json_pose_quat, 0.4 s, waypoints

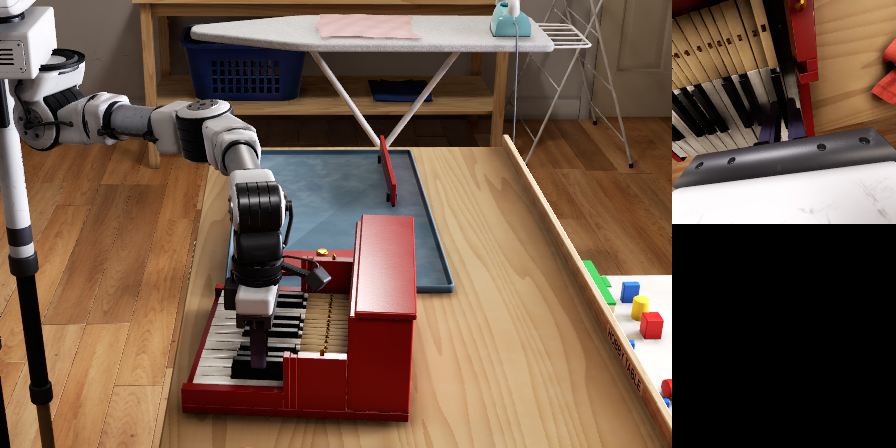R 617 -561 77, 0 0 -100, -9 -100 0, 10. Base. Camera 654 -1842 843, 5 91 -40, 100 -5 1
{"arm": {"position": [0.617, -0.561, 0.077], "rotation": [0.001, -0.999, 0.047, 0.001], "gripper": 0.010}, "base": [0.000, 0.000, 0.000]}

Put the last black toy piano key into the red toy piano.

{"arm": {"position": [0.617, -0.561, 0.065], "rotation": [0.001, -0.999, 0.045, 0.001], "gripper": 0.006}}
